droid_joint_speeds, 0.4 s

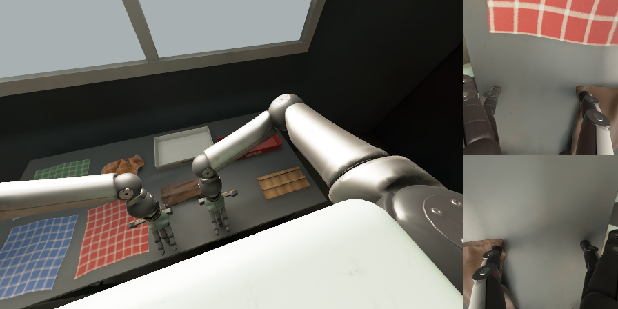R joints 79 12 -115 108 -67 -17 5, 348 -23 840, -4 0 -100, -100 0 4, 126, tips 0 -76 145, 23 103 129, 0 74 147, -23 102 130. L joints 82 40 -122 120 -60 -22 -14, 349 190 839, -3 -1 -100, 100 0 -3, 126, tips 0 75 145, 23 -103 129, 0 -74 146, -23 -103 129. Torso joints 828. Base. Head -18 54. Camera 124 -22 1545, 56 -18 -81, -31 -95 0

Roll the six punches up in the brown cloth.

[0.10, 0.02, 0.08, 0.08, -0.08, 0.05, 0.08, 0.00, 0.000, 0.000, 0.000, 0.000, 0.000, 0.000, 0.000, 0.000, 0.000, 0.000, 0.000, 0.000, 0.12, 0.04, 0.06, 0.09, -0.10, 0.08, 0.06, 0.00, 0.000, 0.000, 0.000, 0.000, 0.000, 0.000, 0.000, 0.000, 0.000, 0.000, 0.000, 0.000, 0.000, 0.000, 0.000, 0.000, 0.00, 0.00]
